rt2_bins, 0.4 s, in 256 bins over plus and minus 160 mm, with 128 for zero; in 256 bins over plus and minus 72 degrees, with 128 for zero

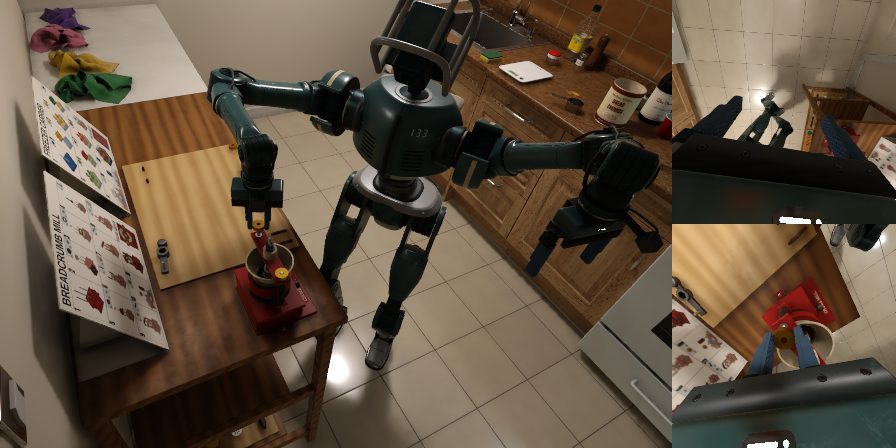R 489 -174 232, 0 0 -100, -52 85 0, 28. L 438 432 433, 0 1 -100, 72 -69 0, 110. Base. Camera 1095 266 989, -66 -27 -71, -47 88 10

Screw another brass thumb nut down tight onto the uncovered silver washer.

0 128 128 123 128 128 128 254 128 128 128 128 128 128 0 128 128 128
